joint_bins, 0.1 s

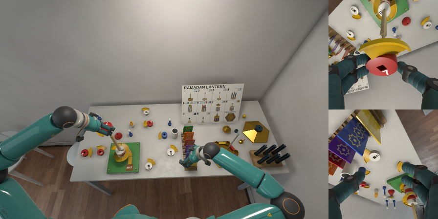R joints 84 106 -64 130 106 -55 -101, 417 -270 202, 25 34 -91, -82 57 -1, 60, tips 0 -39 145, 12 38 146, -12 38 147. L joints 135 71 -78 101 -68 81 115, 502 113 427, 33 -26 -91, 61 79 0, 43, tips 0 29 145, 12 -31 146, -12 -31 146. Torso joints 434. Base. Camera 100 -142 1112, 57 -2 -82, -6 -100 -1

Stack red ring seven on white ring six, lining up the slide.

128 128 128 128 128 128 128 123 128 128 128 128 128 128 128 128 128 126 129 128 131 127 126 129 57 128 128 128 128 128 128 128 128 128 128 128 128 128
